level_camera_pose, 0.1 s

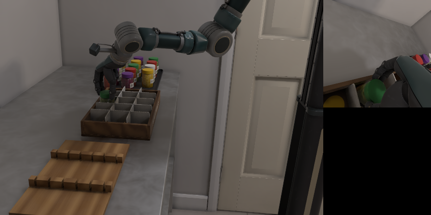R -169 365 1075, 0 100 1, -65 -1 76, 43, tips 15 17 124, 24 74 125, 7 76 125, -10 42 56, -22 41 51. Base. Camera 446, 1 36 93, 100 -3 0
R458591519500600501435499576043t500500500i500500500m500500500r500500500l500500500 B500500500

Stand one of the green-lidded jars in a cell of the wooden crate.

R458591519500600501435499576052t500495500i500506500m500505500r500499501l501499501
